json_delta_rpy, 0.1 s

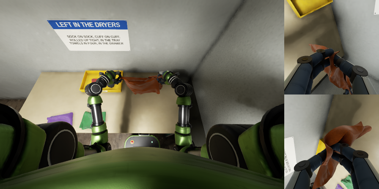R 541 -123 1173, 56 33 -76, -65 -39 -65, 0, tips 0 -8 147, 12 8 148, -12 6 148. L 543 159 1172, 55 -34 -76, 65 -40 65, 0, tips 0 4 145, 12 -4 147, -12 -4 147. Base. Head 0 63. Camera 96 0 1784, 45 0 -89, 0 -100 0

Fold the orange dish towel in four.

{"right": {"position": {"x": 0.1, "y": -2.8, "z": 0.0}}}
